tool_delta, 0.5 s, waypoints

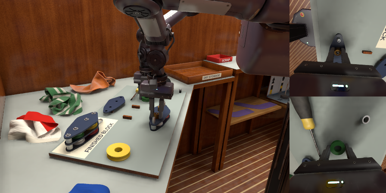R 10 387 957, 1 100 0, 96 -1 -28, 47. L 44 357 720, 0 100 0, -96 0 29, 21. Base. Camera 416, 0 37 93, 100 0 0

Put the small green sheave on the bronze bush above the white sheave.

R500500500500500500489 L500500500500500500510 B500500500
